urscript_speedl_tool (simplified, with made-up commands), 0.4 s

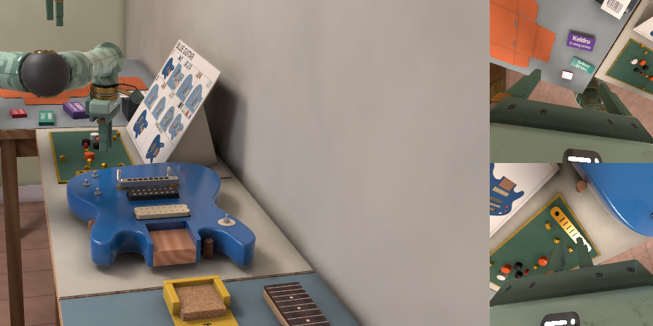R -306 548 1586, 0 100 0, -7 0 -100, 21. L -565 335 2123, 0 100 0, 47 0 -88, 110. Base. Camera 627, 2 34 94, 100 -7 0

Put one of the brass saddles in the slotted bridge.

right: speedl(in_tool([-0.109, -0.129, 0.068, 0.01, -0.01, 0.33]), a=5)
right: rq_move(206)
left: speedl(in_tool([0.000, 0.000, 0.000, 0.00, 0.00, 0.00]), a=5)
left: rq_move(0)
set_base([0.000, 0.000, 0.000])
